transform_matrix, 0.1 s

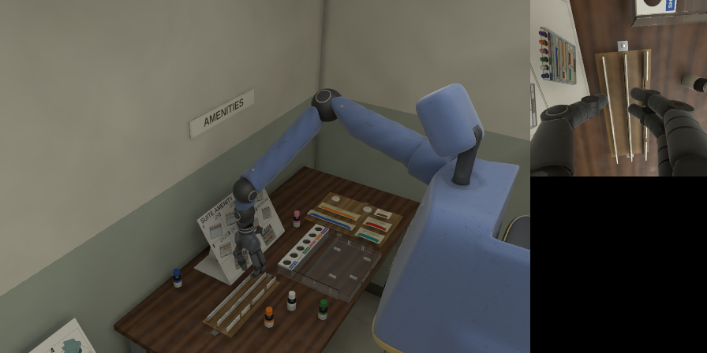R 738 -76 89, -8 1 -100, -99 15 8, 35, tips 0 -30 176, 15 28 178, -15 28 178. Base. Camera -95 1083 1365, 47 -72 -52, -84 -55 0
matrix: -0.154 -0.985 -0.078 0.738 -0.988 0.153 0.013 -0.076 -0.001 0.079 -0.997 0.089; gripper: 0.035; thumb: 0.000 -0.030 0.176; index: 0.015 0.028 0.178; middle: -0.015 0.028 0.178
base: 0.000 0.000 0.000

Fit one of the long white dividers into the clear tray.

matrix: -0.034 -0.997 -0.073 0.745 -0.999 0.034 0.005 -0.065 -0.002 0.073 -0.997 0.088
